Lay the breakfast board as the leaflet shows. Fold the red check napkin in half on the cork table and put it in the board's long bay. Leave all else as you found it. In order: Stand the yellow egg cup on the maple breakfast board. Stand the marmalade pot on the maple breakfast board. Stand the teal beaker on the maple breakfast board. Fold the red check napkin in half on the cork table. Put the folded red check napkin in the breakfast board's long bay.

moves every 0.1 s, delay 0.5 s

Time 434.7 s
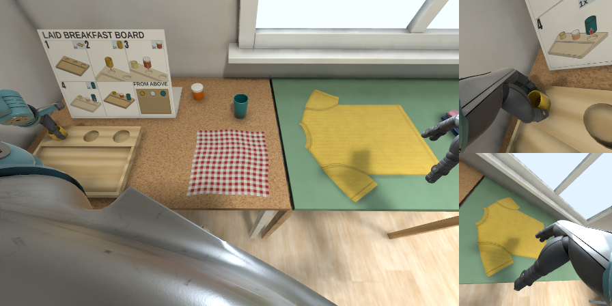C557 R599581303500600500547500588096t515488623i521606624m504606625e613567222 L341630358500600500574500433036t515481624i521430625m504429625e372530293 E528557

Lt500502500i500498500m500498500
Lt500504500i500494500m500495500
Lt500503500i500495500
Lt501500500i500497500
Lt500499500
L500499500t500501500i500497500m500497500
L500493500t500504500i500496500m500495500
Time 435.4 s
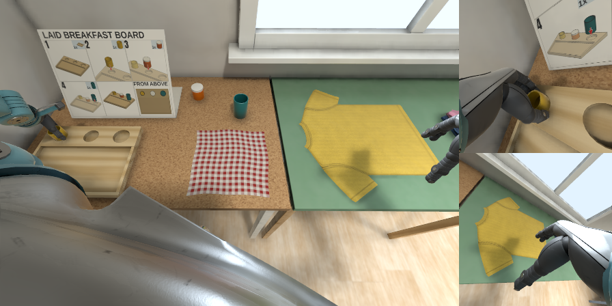C557 R599581303500600500547500588096t515488623i521606624m504606625e614567222 L342631358500600500574500433042t515483624i521427625m504427625e372530293 E528557

L500485500
L501478500t500502500i500498500
L504473500t500502500i500498500m500498500
L515475500500502500500t500506500i500494500m500494500
L527478500500505500500i500494500
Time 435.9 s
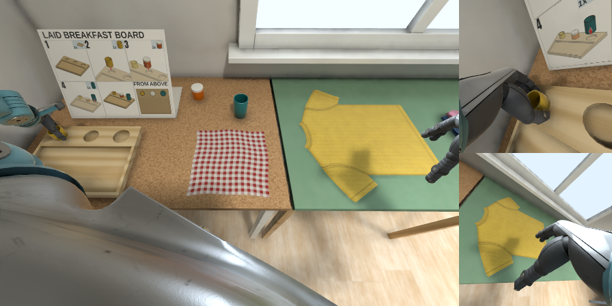C557 R599581303500600500547500588096t515488623i521606624m504606625e614567222 L342631358500600500574500433049t515485624i521422626m504422625e372530293 E528557

L541481500500507500500e497489485
L550482500500508499500
L554484500500508499500
L555486500500508500500
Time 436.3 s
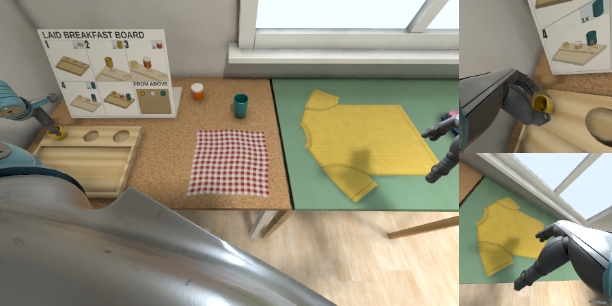C557 R599581303500600500547500588096t515488623i521606624m504606625e614567222 L342622358500600500575500433056t515489624i521418626m504418625e371525289 E528557

L556488501500509500500
L555489502500509499500
L555490504499509499500
L556491505499510500500
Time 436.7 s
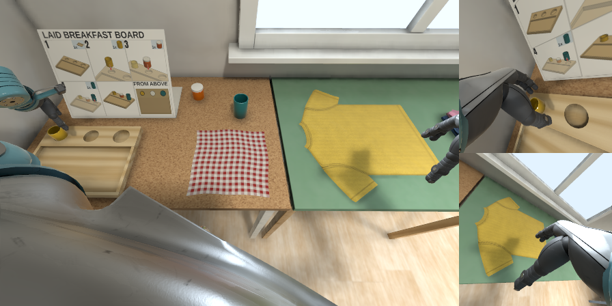C557 R599581303500600500547500588096t515488623i521606624m504606625e614567222 L355614358499600500569501428067t515494624i521412626m504412625e370519283 E528557

L556492507500510500500
L556493510500509499500
L555493513500508499500
L554494515500508500500
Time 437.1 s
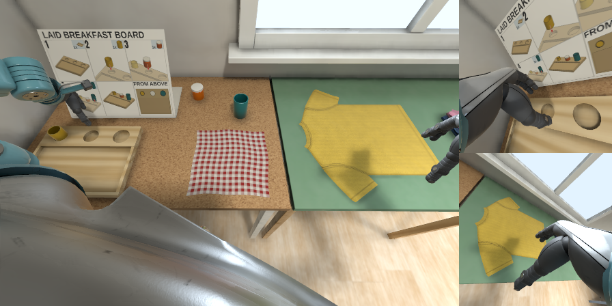C557 R599581303500600500547500588096t515488623i521606624m504606625e614567222 L382607358499600501558501419067t515494624i521412626m504412625e370519283 E528557

L553495519500509500500
L552496522500508500500
L550498526500508500500
L547499531500507500500e531528535
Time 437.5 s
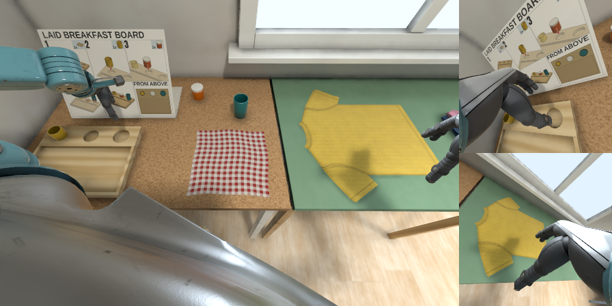C557 R599581303500600500547500588096t515488623i521606624m504606625e614567223 L406604361500600500546500411067t515494624i521412626m504412625e372524291 E528557

L544501536500507500500e534524533
L540502540500506500500e537521531
L535505543500505500500e538519527
L531508546501505499500e539515524
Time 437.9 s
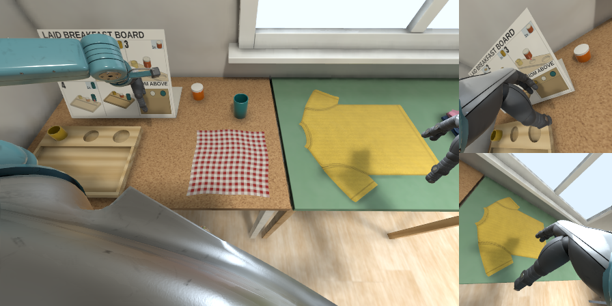C557 R599581303500600500547500588096t515488623i521606624m504606625e614567222 L429601369500600500535500406067t515494624i521412626m504412625e379537304 E528557

L525513549501504499500
L518518549501503500500
L512524545
L507528538502501500500
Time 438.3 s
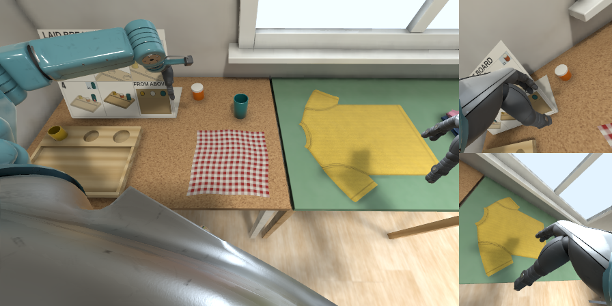C557 R599581303500600500547500588096t515488623i521606624m504606625e614567222 L448602384499600499526499403067t515494624i521412626m504412625e393548319 E528557

L502526524
L499519512
L498510505501500500500
L499504501
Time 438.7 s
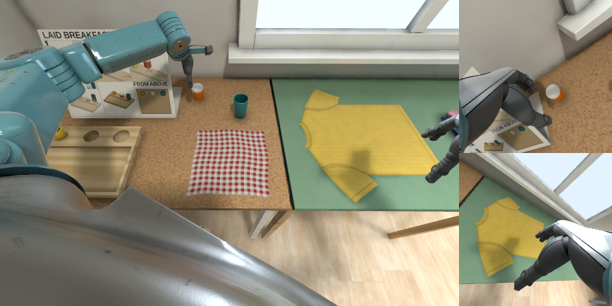C557 R599581303500600500547500588096t515488623i521606624m504606625e614567222 L459607404500600499520499402067t515494624i521412626m504412625e412554329 E528557

hold
hold
hold
hold
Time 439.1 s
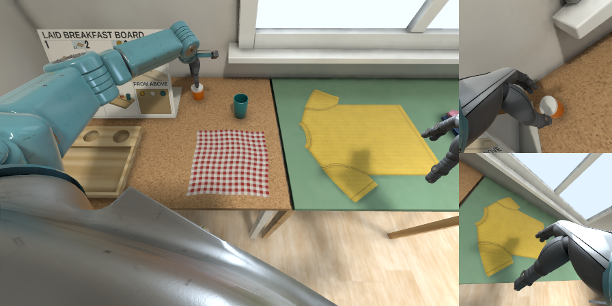C557 R599581303500600500547500588096t515488623i521606624m504606625e613567222 L461617415500600500519500402067t515494624i521412626m504412625e424558331 E528557

L499500501
hold
L499500500
hold
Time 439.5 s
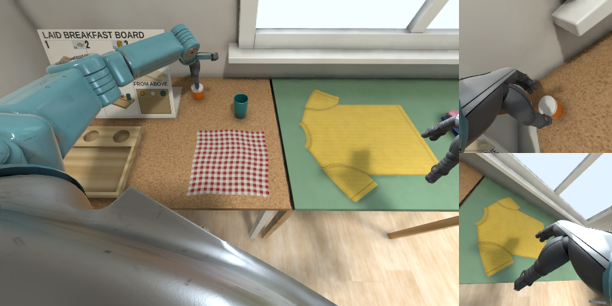C557 R599581303500600500547500588096t515488623i521606624m504606625e614567222 L461618415500600500519500402067t515494624i521412626m504412625e424559331 E528557

hold
hold
L500507500t500494500i500504500m501505500
L500514500
L500523500i500504500m500505500
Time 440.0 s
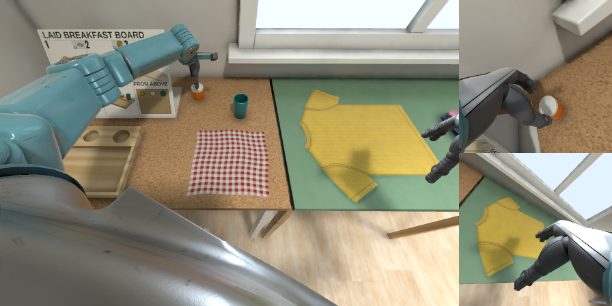C557 R599581303500600500547500588096t515488623i521606624m504606625e614567222 L461618416500600500519500402067t515494624i521412626m504412625e424559331 E528557

L500528500t500497500m500501500
L500526500t501490500i500507500m500503500
L500518500t500497500i500504500m500505500
L500509500t500497500i500505500
L500503500t500497500i500505500m500505500
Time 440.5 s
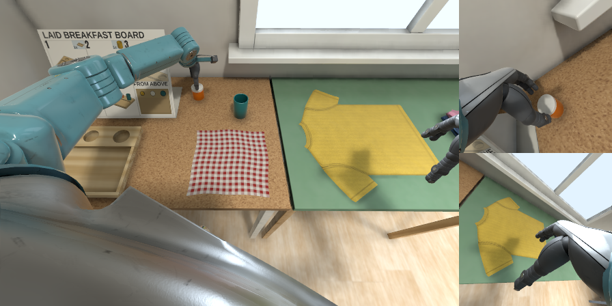C557 R599581303500600500547500588096t515488623i521606624m504606625e614567222 L461621416500600500519500402060t515490624i521415626m504416625e425560331 E528557

Li500505500m500505500
Lt500501500i500502500m500505500
Li500500499m500505500
Lt500493499i500505499m500501500
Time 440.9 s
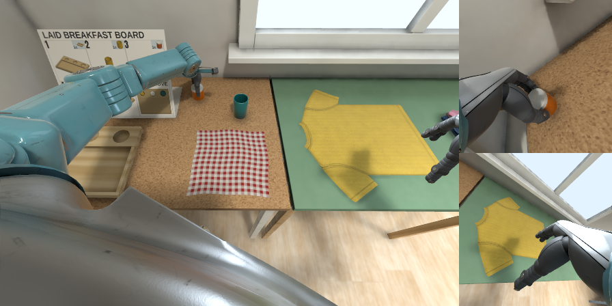C557 R599581303500600500547500588096t515488623i521606624m504606625e614567222 L461631416500600500519500402048t516483624i521421626m504420625e429564330 E528557

L500499500t501483497i500510498m500502499
L500494499t502475494i499515497m500505498
L500488497t502476494i499515497m500507498
L500485487500499500500i499517497m500508498e480492499
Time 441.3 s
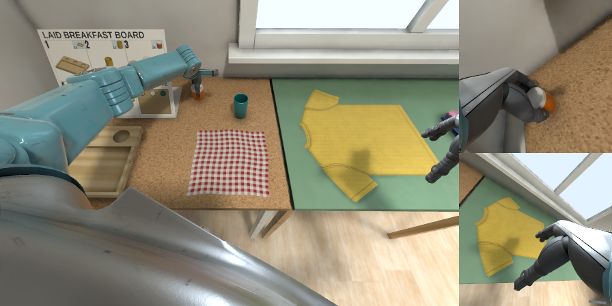C557 R599581303500600500547500588096t515488623i521606624m504606625e614567222 L461631416500600500519500402043t515483625i521424626m504425625e429564330 E528557

L500485475500497500500
L496485462500496500500
L492486453500495500500t502477494
L486487449499494500500
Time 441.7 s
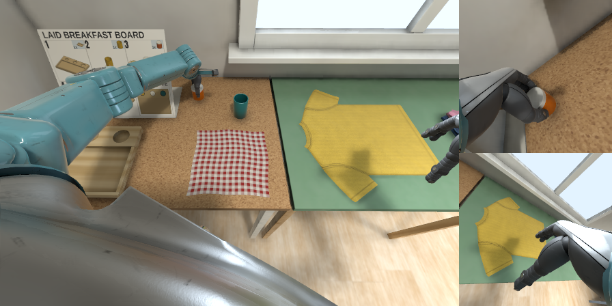C557 R599581303500600500547500588096t515488623i521606624m504606625e614567222 L461631415500600500519500402041t515481624i521425625m504426625e428564330 E528557

L480488449499494500500
L472490453499493500500
L466491457499492500500
L460493461499492500500
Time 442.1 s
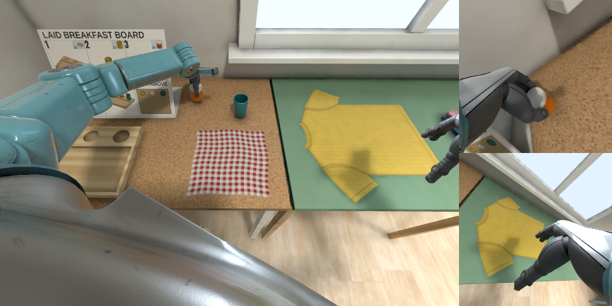C557 R599581303500600500547500588096t515488623i521606624m504606625e613567222 L460624406500600501522501402040t515481624i521425625m504426625e417562328 E528557

L456494465499492500500
L452495471499492500500
L449496476499491500500
L448497481499491500500
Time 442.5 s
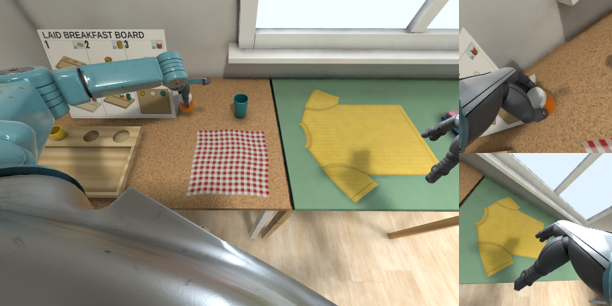C557 R599581303500600500547500588096t515488623i521606624m504606625e614567222 L452619385500600501531501405040t515480624i521425625m504426625e399558320 E528557

L447497484499492500500
L446498487500492500500
L445500489500493500500e488470477
L445500491500493501500e491475479
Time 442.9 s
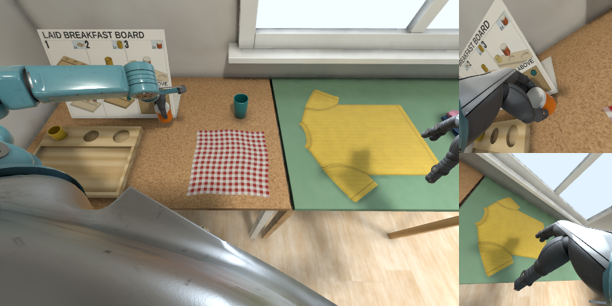C557 R599581303500600500547500588096t515488623i521606624m504606625e614567222 L434617370500600501542501409040t515480624i521425626m504426625e384547310 E528557

L445501493500493500500e494479482
L445503494499494500500e495482483
L446504495500494500500
L452507494500495501500
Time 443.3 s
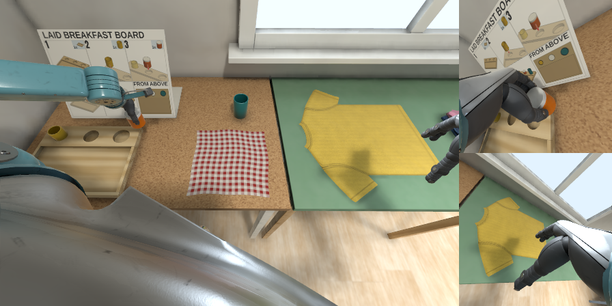C557 R599581303500600500547500588096t515488623i521606624m504606625e614567222 L411616363500600500553500415040t515480624i521425626m504426625e376532299 E528557

L460511494500497501500
L472512496500498500500
L483510498500498500500
L493506499
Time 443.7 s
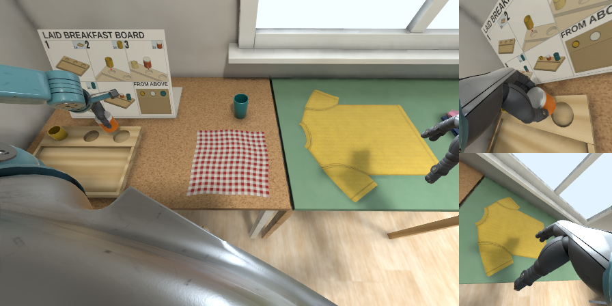C557 R599581303500600500547500588096t515488623i521606624m504606625e614567222 L388617360500600500561500420040t515480624i521425626m504426625e372523291 E528557

hold
hold
hold
hold
